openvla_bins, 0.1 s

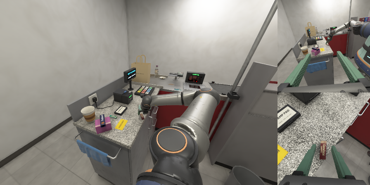R 28 168 749, -11 51 85, 98 -9 18, 46. L -392 206 74, 50 -23 83, 86 25 -45, 80. Camera 529, 0 -89 -45

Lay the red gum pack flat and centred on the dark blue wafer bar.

128 129 128 128 128 128 138 128 128 128 128 128 128 255
